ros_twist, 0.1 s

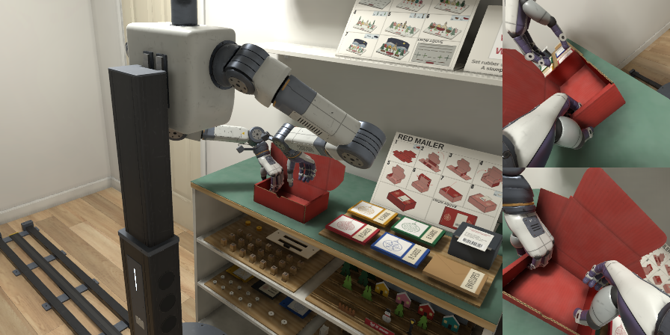R 407 -171 988, 1 0 -100, 100 1 1, 49, tips 15 14 124, 21 79 125, 4 79 125, -12 79 122, -27 81 109. L 446 -14 880, -1 0 -100, 7 100 0, 4, tips 16 -41 123, 20 -60 125, 4 -60 125, -13 -59 121, -27 -57 109. Base. Camera -675 -896 1590, 69 60 -40, 67 -74 4

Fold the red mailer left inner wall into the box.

right_twist: {linear: {x: 0.000, y: 0.000, z: 0.000}, angular: {x: 0.00, y: 0.00, z: 0.00}}
right_gripper: {position: 0.049}
right_thumb: {thumb_x: 0.000, thumb_y: 0.000, thumb_z: 0.000}
right_index: {index_x: 0.000, index_y: 0.000, index_z: 0.000}
right_middle: {middle_x: 0.000, middle_y: 0.000, middle_z: 0.000}
right_ring: {ring_x: 0.000, ring_y: 0.000, ring_z: 0.000}
right_little: {little_x: 0.000, little_y: 0.000, little_z: 0.000}
left_twist: {linear: {x: 0.018, y: -0.031, z: 0.001}, angular: {x: 0.00, y: 0.00, z: 0.00}}
left_gripper: {position: 0.000}
left_thumb: {thumb_x: 0.000, thumb_y: 0.000, thumb_z: 0.000}
left_index: {index_x: 0.000, index_y: 0.000, index_z: 0.000}
left_middle: {middle_x: 0.000, middle_y: 0.000, middle_z: 0.000}
left_ring: {ring_x: 0.000, ring_y: 0.000, ring_z: 0.000}
left_little: {little_x: 0.000, little_y: 0.000, little_z: 0.000}
cmd_vel: {linear: {x: 0.000, y: 0.000}, angular: {z: 0.00}}
